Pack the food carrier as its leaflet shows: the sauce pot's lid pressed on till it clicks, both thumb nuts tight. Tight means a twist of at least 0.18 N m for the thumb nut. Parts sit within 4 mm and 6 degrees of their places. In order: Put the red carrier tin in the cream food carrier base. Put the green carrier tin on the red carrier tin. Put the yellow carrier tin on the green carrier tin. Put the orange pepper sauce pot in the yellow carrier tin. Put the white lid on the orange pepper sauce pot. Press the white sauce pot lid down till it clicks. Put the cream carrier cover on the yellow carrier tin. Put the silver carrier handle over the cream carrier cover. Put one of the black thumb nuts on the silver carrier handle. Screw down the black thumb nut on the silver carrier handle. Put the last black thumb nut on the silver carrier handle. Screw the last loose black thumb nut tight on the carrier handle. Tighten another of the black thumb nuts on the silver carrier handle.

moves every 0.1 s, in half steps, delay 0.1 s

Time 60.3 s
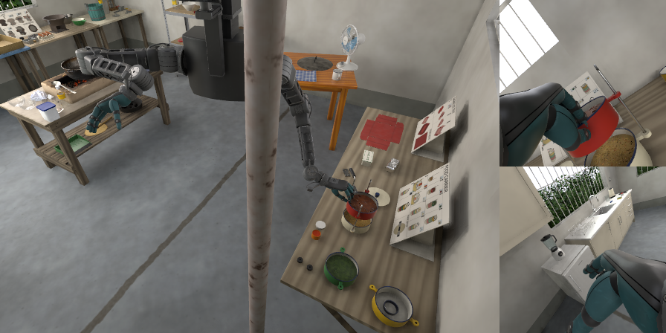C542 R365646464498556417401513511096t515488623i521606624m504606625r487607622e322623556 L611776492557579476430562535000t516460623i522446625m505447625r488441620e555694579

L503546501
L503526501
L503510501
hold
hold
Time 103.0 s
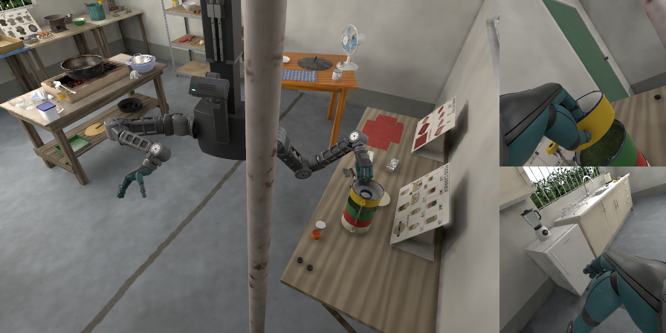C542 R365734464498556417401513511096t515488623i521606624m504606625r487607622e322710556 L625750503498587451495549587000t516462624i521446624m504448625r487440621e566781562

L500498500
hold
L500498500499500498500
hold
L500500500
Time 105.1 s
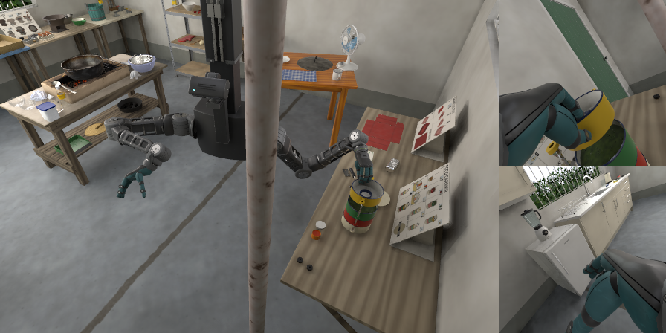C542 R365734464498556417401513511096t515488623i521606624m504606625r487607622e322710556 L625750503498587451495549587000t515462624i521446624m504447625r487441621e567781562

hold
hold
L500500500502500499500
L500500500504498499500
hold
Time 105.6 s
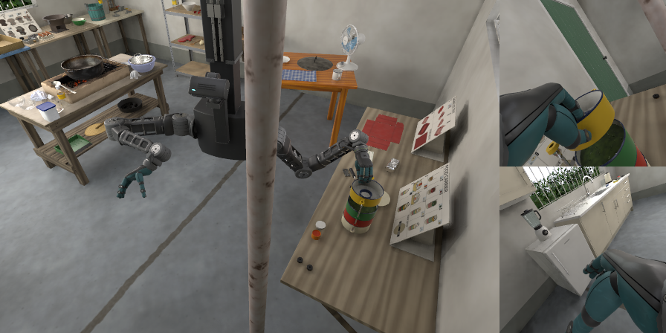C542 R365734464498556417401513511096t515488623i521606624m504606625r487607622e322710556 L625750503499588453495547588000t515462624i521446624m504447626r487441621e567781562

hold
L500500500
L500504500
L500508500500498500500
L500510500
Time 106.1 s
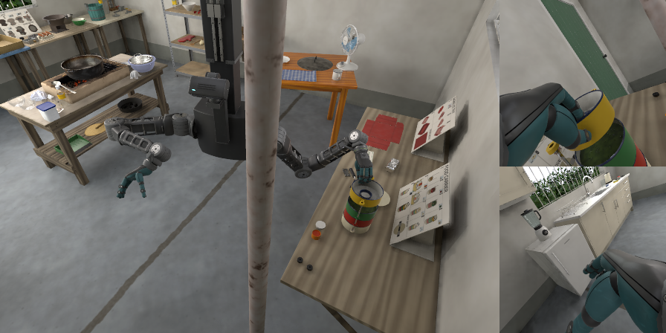C542 R365734464498556417401513511096t515488623i521606624m504606625r487607622e322710556 L625751504499588453494547588000t515462624i521446624m504447626r487441621e566781562

L500510500
L501510502
L501508502
Lt500489496r500502499
L500502500
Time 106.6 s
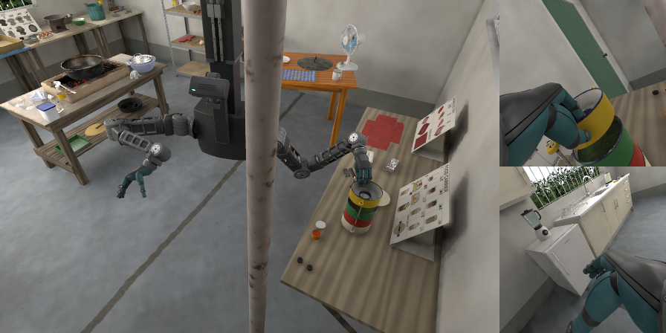C542 R365734464498556417401513511096t515488623i521606624m504606625r487607622e322710556 L625753504499588453494547588000t515461624i521446624m504447626r487440621e565782563

hold
hold
L500486500
L500474500
L500478500
hold
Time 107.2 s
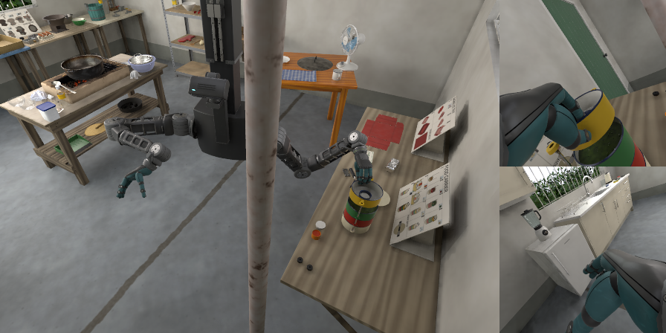C542 R365734464498556417401513511096t515488623i521606624m504606625r487607622e322710556 L625750504499588453494547588000t515462624i521446624m504448626r487441621e567781563

L500498500
hold
hold
hold
L500500500500502500500
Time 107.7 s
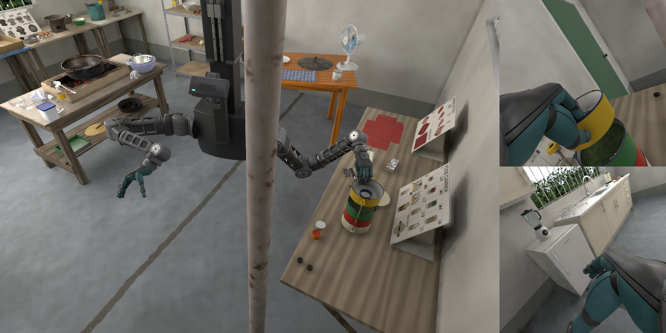C542 R365734464498556417401513511096t515488623i521606624m504606625r487607622e322710556 L625750504499588453494546588000t515462624i521446624m504448625r487441621e567781563

hold
hold
hold
L502500499
L504500499
L504502499
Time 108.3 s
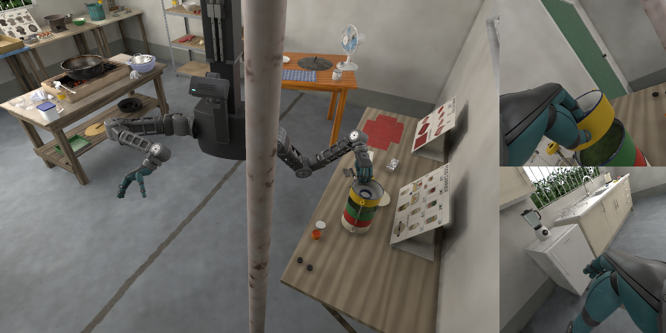C542 R365734464498556417401513511096t515488623i521606624m504606625r487607622e322710556 L625750503499589454495546589000t515462624i521446624m504448625r487441621e567780563

L502506499
L500508500
L500510500
L500510500
L500498500
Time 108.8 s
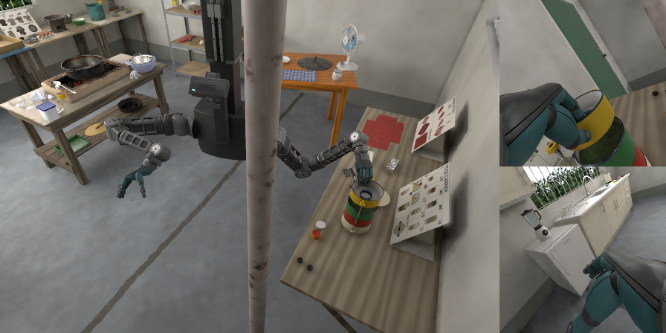C542 R365734464498556417401513511096t515488623i521606624m504606625r487607622e322710556 L625752503499589454495546588000t515462624i521446624m504448625r487441621e566781563

hold
hold
hold
hold
hold
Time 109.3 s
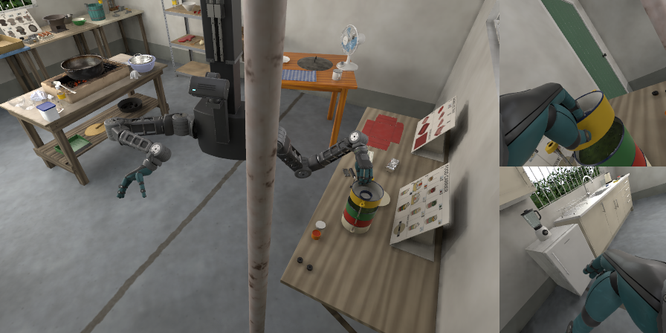C542 R365734464498556417401513511096t515488623i521606624m504606625r487607622e322710556 L625752503499589454495546589000t515462624i521446624m504448625r487441621e566781563

hold
L500490500
L500482500
L500484500
Lt501489496m500505497
hold
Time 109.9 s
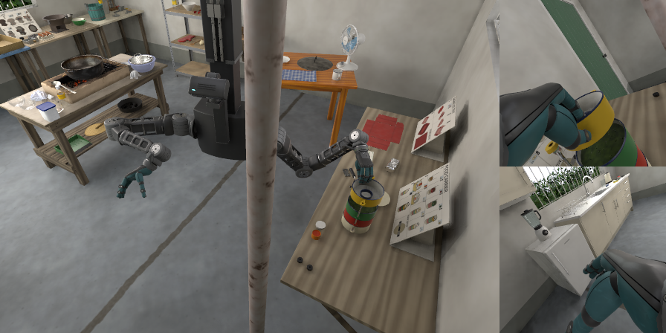C542 R365734464498556417401513511096t515488623i521606624m504606625r487607622e322710556 L625749503499589454495546589000t515462624i521446624m504448625r487441621e568780563

hold
L501502502497502505500
L501504504496502508500
Le498498507
L500502500499500503500
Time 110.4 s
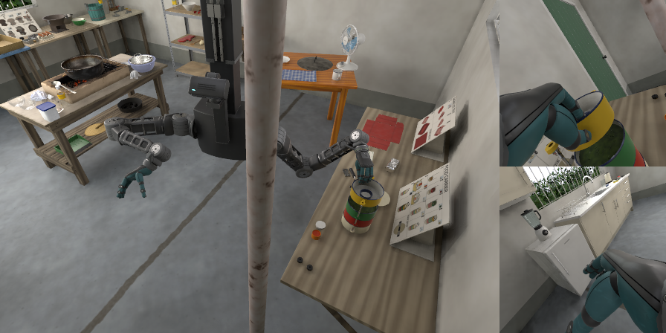C542 R365734464498556417401513511096t515488623i521606624m504606625r487607622e322710556 L625750504495588452494547588000t515462624i521446624m504448625r487441621e567780563

Le500498513
L500500500
hold
hold
hold
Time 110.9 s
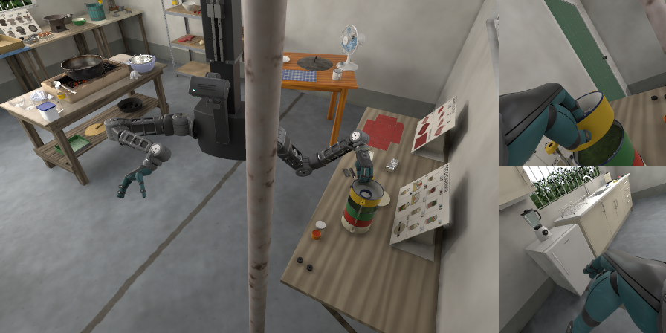C542 R365734464498556417401513511096t515488623i521606624m504606625r487607622e322710556 L625750504495588453494547588000t515462624i521446624m504448625r487441621e567780565

hold
L500498500498502501500
L500498500497504499500
hold
hold
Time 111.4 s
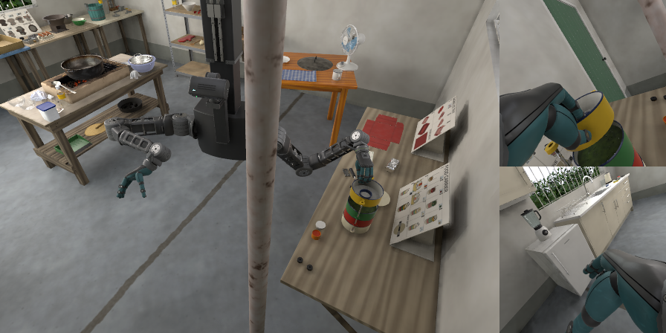C542 R365734464498556417401513511096t515488623i521606624m504606625r487607622e322710556 L625750504494588452495548588000t515462624i521446624m504448625r487441621e568780564

hold
L500500500
L498500501
L498504501
L498508501
L500510500
L500508500
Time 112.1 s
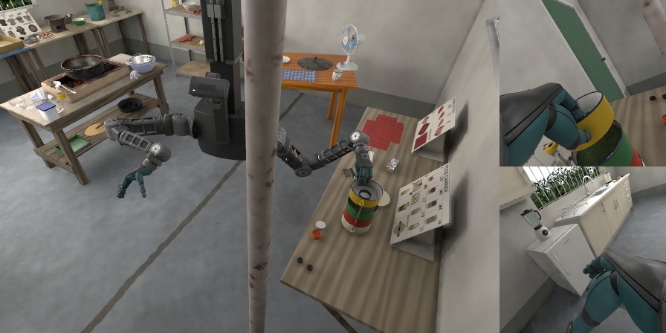C542 R365734464498556417401513511096t515488623i521606624m504606625r487607622e322710556 L625752504494588452495548588000t515462624i521446624m504448625r487441621e567780565

L502508499
L500510500i500509496
hold
hold
hold
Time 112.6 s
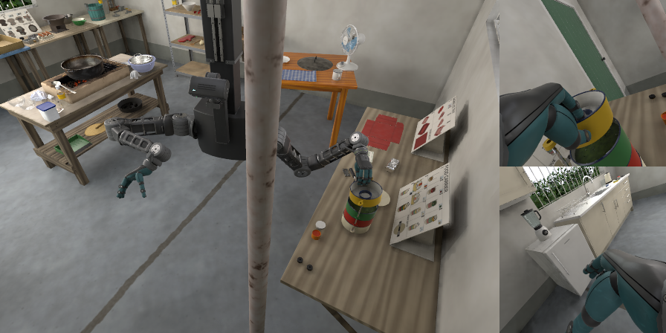C542 R365734464498556417401513511096t515488623i521606624m504606625r487607622e322710556 L625753504495587452495548588000t515462624i521446624m504448625r487441621e566781565

L500494500
L500490500
hold
L500496500
hold
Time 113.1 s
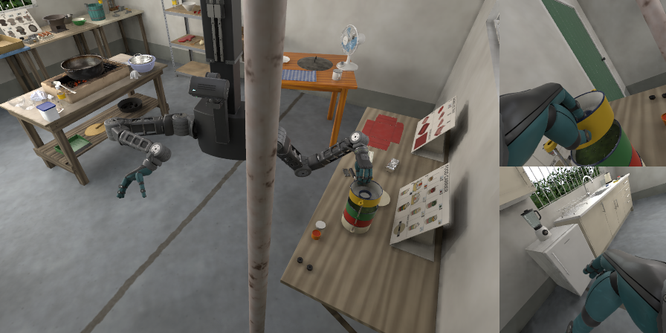C542 R365734464498556417401513511096t515488623i521606624m504606625r487607622e322710556 L624752504494588452495548588000t516462624i521446624m504448625r487441621e566781565

hold
L504494499501500504500
L506490498503500510500
L506490498505498509500t501488496r501501500
L504492499504498507500
L500494500502500506500
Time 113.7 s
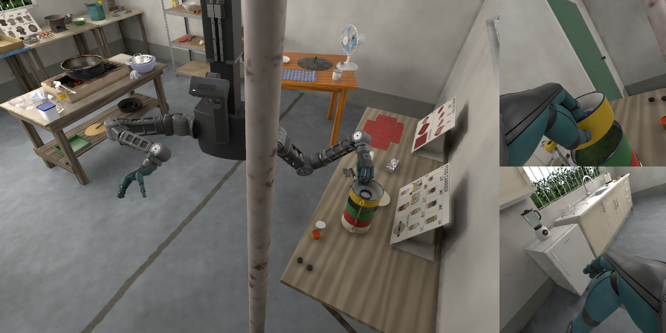C542 R365734464498556417401513511096t515488623i521606624m504606625r487607622e322710556 L625750504490589455492544589000t516462624i521446624m504448625r488441621e569778565

hold
hold
hold
L502500499498500501500
L503500501494498500500
L501502504
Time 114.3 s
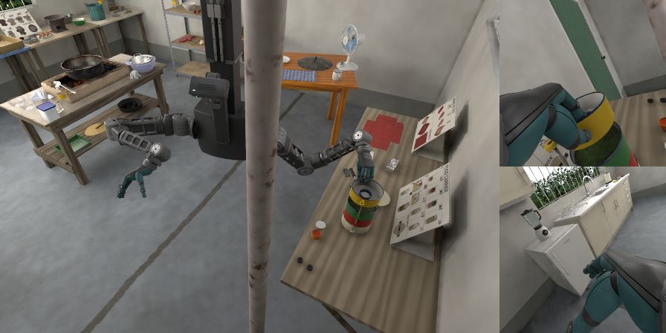C542 R365734464498556417401513511096t515488623i521606624m504606625r487607622e322710556 L625750504488588455491545589000t516462624i521446624m504448625r488441621e569778565

L499506504496500499500
L500508500
L502510499
L500510500
L500510500
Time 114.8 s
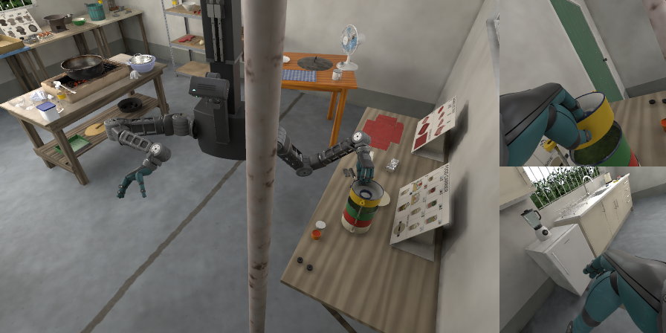C542 R365734464498556417401513511096t515488623i521606624m504606625r487607622e322710556 L625752504489587452491547588000t516461624i521446624m504448625r488442621e568780564

L500498500
hold
hold
L500498500
hold
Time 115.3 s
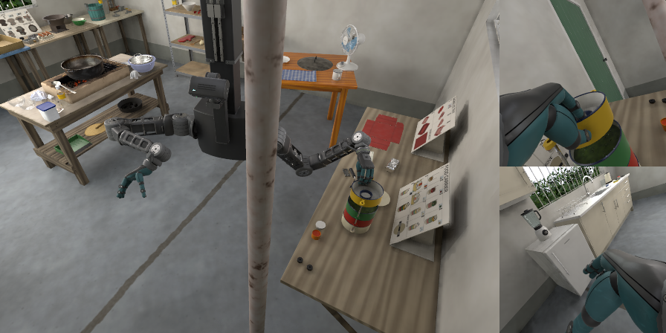C542 R365734464498556417401513511096t515488623i521606624m504606625r487607622e322710556 L625752504488587452491547588000t516461624i521446624m504448625r488442621e568780564

hold
L500494500
L500490500
hold
hold
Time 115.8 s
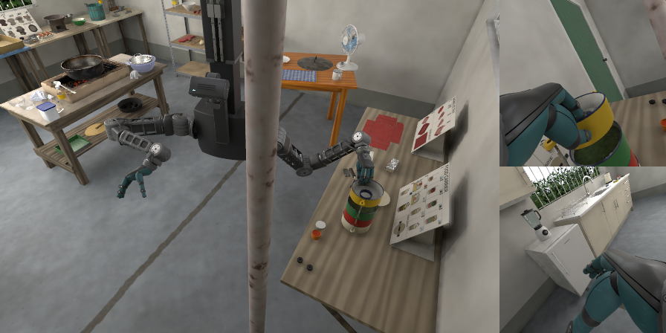C542 R365734464498556417401513511096t515488623i521606624m504606625r487607622e322710556 L625751504488587452491547588000t516461624i521446624m504448625r488442621e568779564

hold
L499496498499500504500
L499494498499500509500
hold
L502498499499500503500
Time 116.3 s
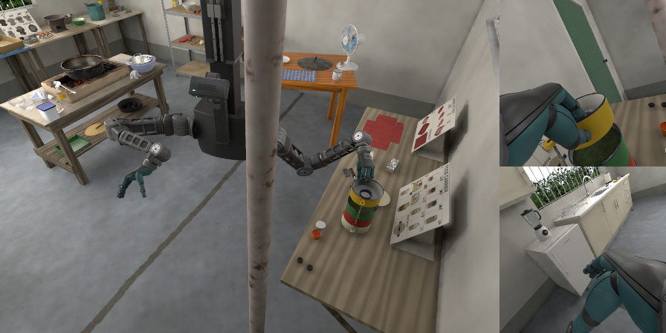C542 R365734464498556417401513511096t515488623i521606624m504606625r487607622e322710556 L625750504485587452489547588000t516461624i521446624m504448625r488442621e569779564

hold
hold
L500498500498502501500
hold
hold
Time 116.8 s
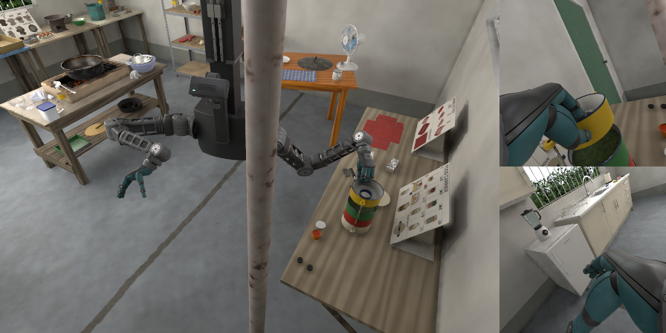C542 R365734464498556417401513511096t515488623i521606624m504606625r487607622e322710556 L625750504484586452490547588000t516461624i521446624m504448625r488442621e569778564

hold
L500500500
L499500498t502488496i499510496r500502499
L499502498
L500506500
L500508500
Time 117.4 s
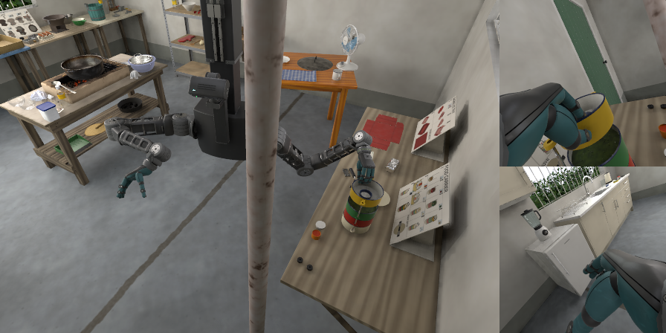C542 R365734464498556417401513511096t515488623i521606624m504606625r487607622e322710556 L625751503484586452489547588000t516461624i521445624m504448625r488442620e569779564

L500510500
L502510499
L500510500
L500508500
L500496500
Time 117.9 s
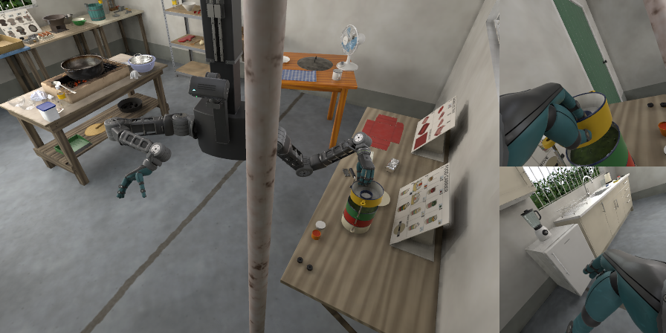C542 R365734464498556417401513511096t515488623i521606624m504606625r487607622e322710556 L625753503484586452490547588000t516461624i521446624m504448625r488442620e568780564

hold
hold
hold
hold
hold
L500490500
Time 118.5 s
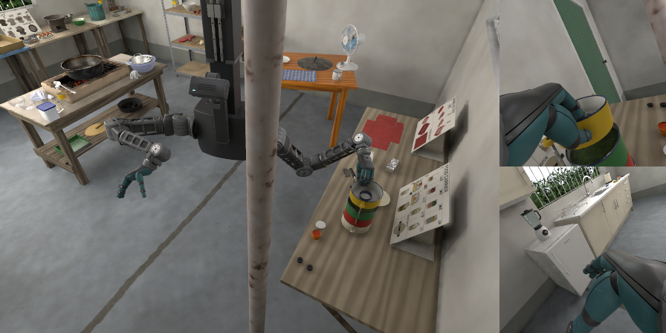C542 R365734464498556417401513511096t515488623i521606624m504606625r487607622e322710556 L625752503484586452490547588000t517461624i521446624m504448625r488442620e568779564

L500482500t500488496
L500478500
L500480500
L500486500
hold
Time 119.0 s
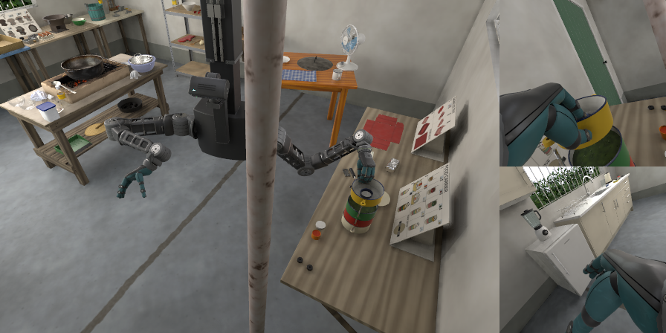C542 R365734464498556417401513511096t515488623i521606624m504606625r487607622e322710556 L625748503484586452489547588000t517462624i521446624m504448625r488443620e570778564

hold
hold
L503504501496502506500e497500505
L504510501495502510500e497498511
L504510501496502512500e497498516
L503508501495502510500e499496515
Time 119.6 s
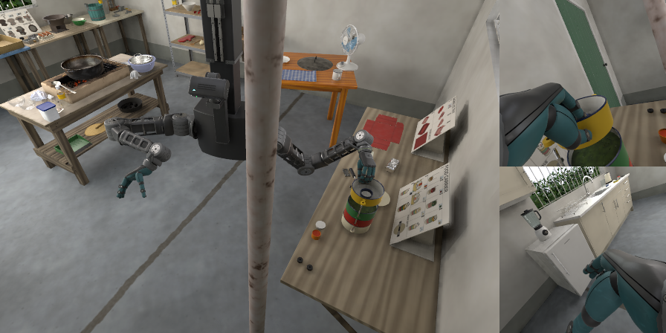C542 R365734464498556417401513511096t515488623i521606624m504606625r487607622e322710556 L625750503478584450488548587000t517462624i521446624m504448625r488443620e570777566

L503506501496502506500
hold
hold
Lt499488496m500504498r499500500
hold
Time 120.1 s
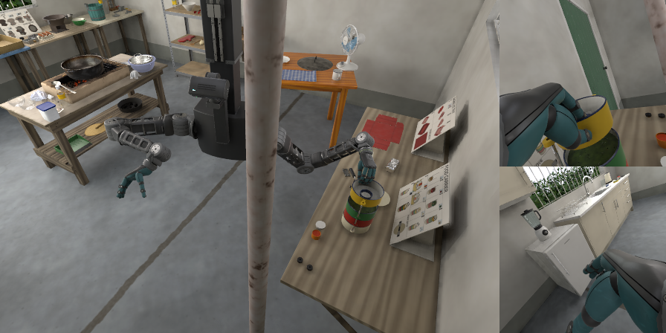C542 R365734464498556417401513511096t515488623i521606624m504606625r487607622e322710556 L625750503475582449487549586000t517462624i521446624m504448625r488443620e570777567

hold
hold
L500498500498502501500
hold
hold
hold
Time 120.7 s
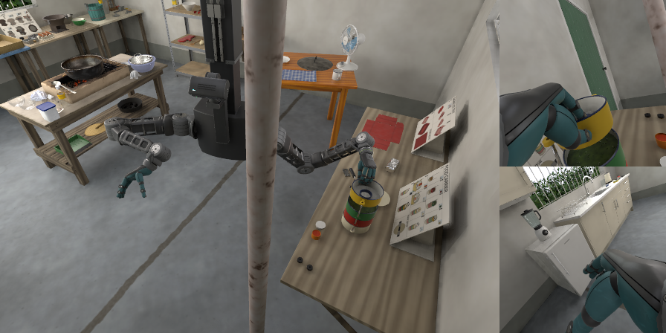C542 R365734464498556417401513511096t515488623i521606624m504606625r487607622e322710556 L625750503475582449488550586000t516462624i521446624m504448625r487442621e570777567

L500500500501500502500
hold
L500504500
L500508500
L500508500
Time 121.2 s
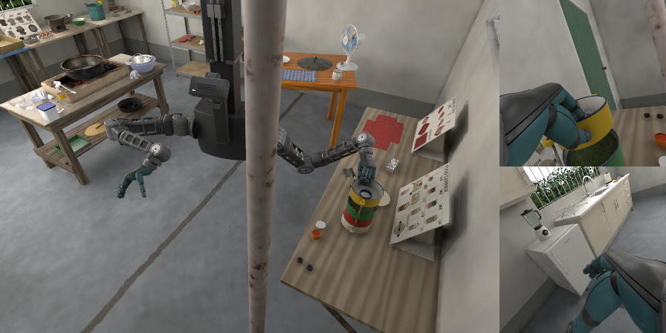C542 R365734464498556417401513511096t515488623i521606624m504606625r487607622e322710556 L625751503474582449487549586000t516462624i521446624m504448625r487442621e570777567

L500508500
L501508502
L501508502
hold
L501502502
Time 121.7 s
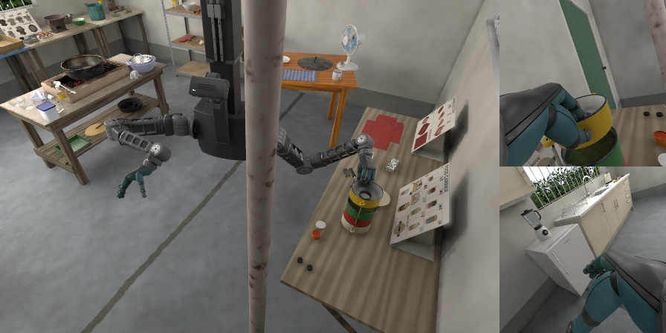C542 R365734464498556417401513511096t515488623i521606624m504606625r487607622e322710556 L625753503474582449487549586000t516461624i521446624m504448625r487442621e569778567

Lt498489496i499511495r501501500
hold
L501498502
hold
hold
hold
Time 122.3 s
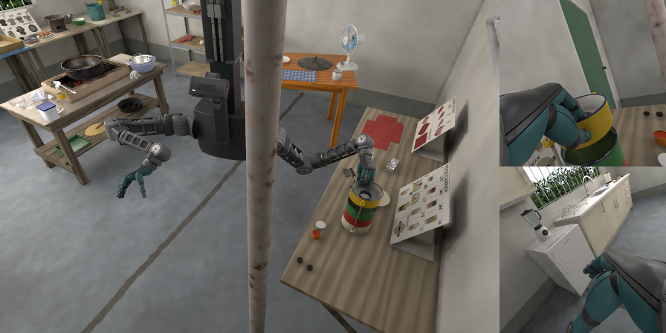C542 R365734464498556417401513511096t515488623i521606624m504606625r487607622e322710556 L625753503474582449487549586000t516461624i521446624m504448625r488442621e569778567

hold
hold
L500500500500498500500
hold
L500500500500498500500
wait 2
L500500500501500497500
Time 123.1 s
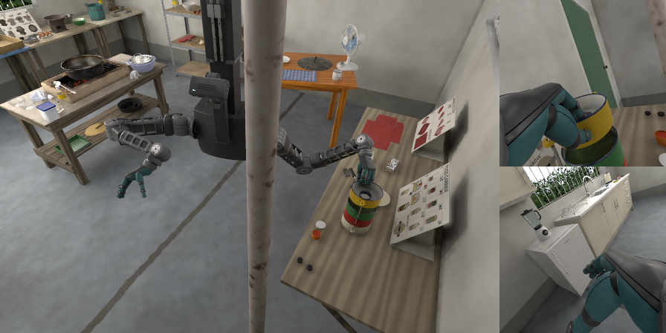C542 R365734464498556417401513511096t515488623i521606624m504606625r487607622e322710556 L625753503475582449486549586000t516461624i521446624m504448625r488442621e568778567

hold
L500500500502500499500
L500500500504500499500
L500500500
L500500500501500497500
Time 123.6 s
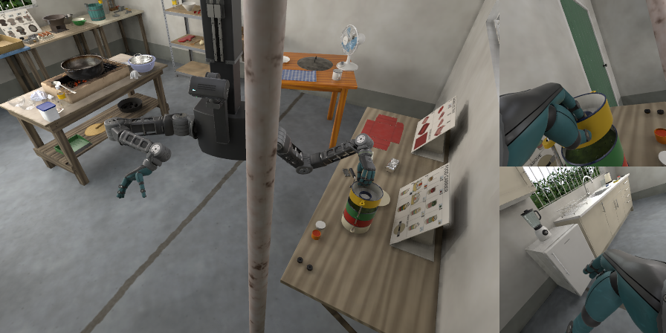C542 R365734464498556417401513511096t515488623i521606624m504606625r487607622e322710556 L625754503476584451487547587000t516461624i521446624m504448625r488442621e569778568

hold
hold
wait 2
L499498498502500499500
hold
L499498498
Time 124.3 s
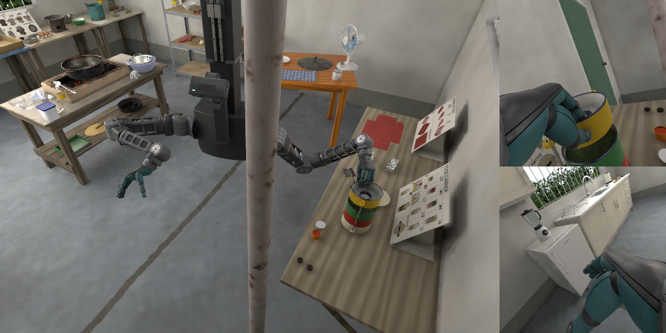C542 R365734464498556417401513511096t515488623i521606624m504606625r487607622e322710556 L625754503477585452487546588000t516462624i521446624m504448625r488442621e569777568

L499498498502500499500
hold
L500498500501500497500
L500500500
hold
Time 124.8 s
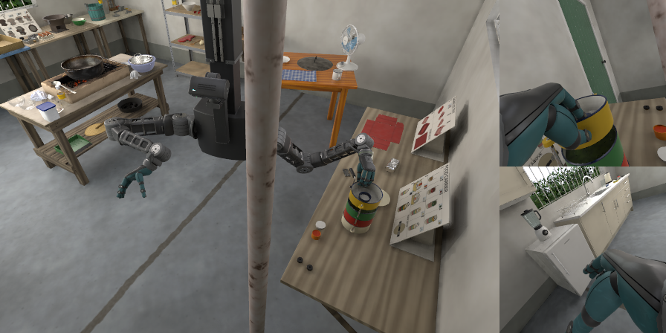C542 R365734464498556417401513511096t515488623i521606624m504606625r487607622e322710556 L625754503478586454487545589000t516462624i521446624m504448625r488442621e569777568

hold
hold
L501512502496500501500
L501526504493500504500
L501530504493500504500
L501524502
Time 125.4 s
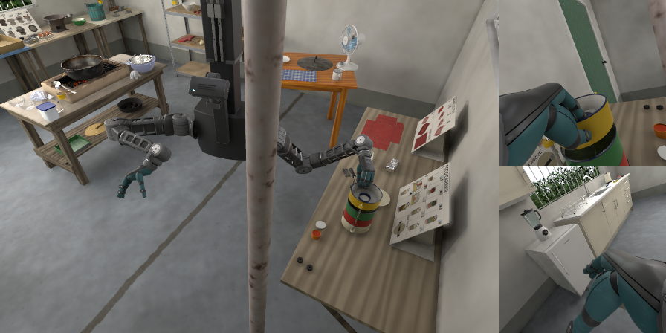C542 R365734464498556417401513511096t515488623i521606624m504606625r487607622e322710556 L625758503476584451486547587000t516462624i521446624m504448625r488442621e566779568

L502520499
L502518499
L500510500
hold
hold
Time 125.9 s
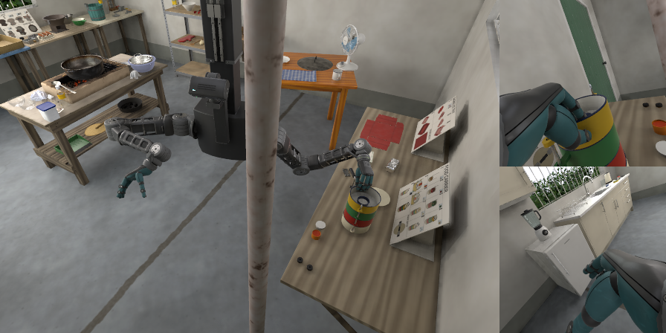C542 R365734464498556417401513511096t515488623i521606624m504606625r487607622e322710556 L625762503476584451486547587000t516462624i521446624m504448625r488442621e565781568

L502500499t499491497i499508497m500503499
Lt500497499i500503499m500501500
L500500500t500501500i500499500m500499500r500499500
Lt500503500i500497500m500497500r500496500
Lt500505500i500495500m500495500r500494500
Lt499517500i500482500m500482499r500486500
Lt499514501i500486501m500483500r500489501
